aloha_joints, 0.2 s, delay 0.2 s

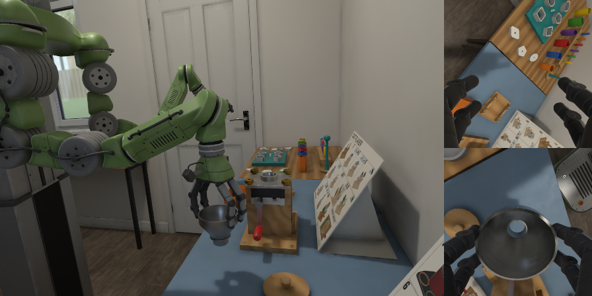R joints 3 -16 83 45 122 145 -24, 502 -223 167, 0 -1 -100, -79 61 -1, 85, tips 19 -52 148, 18 48 147, -18 49 147, -18 -52 147. L joints 29 -5 59 92 124 144 -57, 513 430 328, 52 27 -81, 71 38 59, 98, tips 19 57 147, 18 -57 147, -18 -57 147, -18 57 147. Torso joints 747. Base. Camera 544 -840 466, -3 98 -21, 100 1 -8
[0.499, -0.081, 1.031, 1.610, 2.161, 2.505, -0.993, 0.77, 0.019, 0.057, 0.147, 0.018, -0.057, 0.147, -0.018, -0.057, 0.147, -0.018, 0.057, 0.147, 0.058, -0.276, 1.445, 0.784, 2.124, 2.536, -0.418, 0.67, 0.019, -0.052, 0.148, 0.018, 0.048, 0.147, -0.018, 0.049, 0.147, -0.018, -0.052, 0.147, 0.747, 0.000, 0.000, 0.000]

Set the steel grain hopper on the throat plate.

[0.501, -0.082, 1.032, 1.611, 2.162, 2.506, -0.995, 0.78, 0.019, 0.057, 0.147, 0.018, -0.057, 0.147, -0.018, -0.057, 0.147, -0.018, 0.057, 0.147, -0.101, 0.098, 1.432, 0.471, 2.026, 2.658, -0.502, 0.55, 0.018, -0.039, 0.148, 0.018, 0.023, 0.145, -0.018, 0.023, 0.145, -0.018, -0.023, 0.145, 0.747, 0.000, 0.000, 0.000]
